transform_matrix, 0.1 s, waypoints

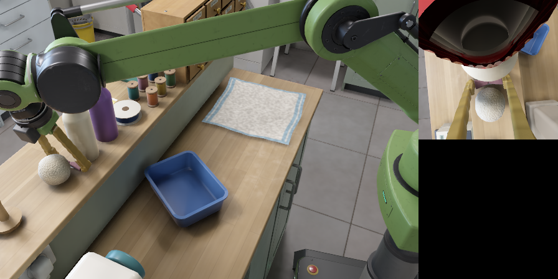R 907 337 240, -2 -26 -96, -100 10 0, 67. Camera 461 844 837, 18 -72 -67, -97 -25 1
matrix: -0.097 -0.995 -0.025 0.907 -0.960 0.100 -0.261 0.337 0.263 -0.002 -0.965 0.240; gripper: 0.067

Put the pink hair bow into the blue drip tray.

matrix: -0.096 -0.995 -0.028 0.906 -0.960 0.100 -0.262 0.334 0.264 0.001 -0.965 0.270; gripper: 0.061
